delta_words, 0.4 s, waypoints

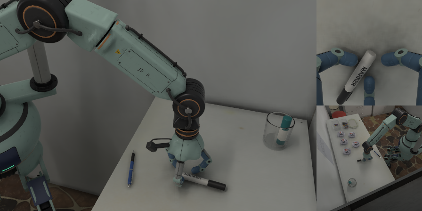R 69 660 590, 0 100 0, 37 0 93, 39, tips 0 -28 133, 24 14 133, -24 14 132. Camera 671, 0 59 81, 100 0 0

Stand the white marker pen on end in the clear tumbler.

R right 1 down 10 tipaway 0t500500500i500500500m500500500
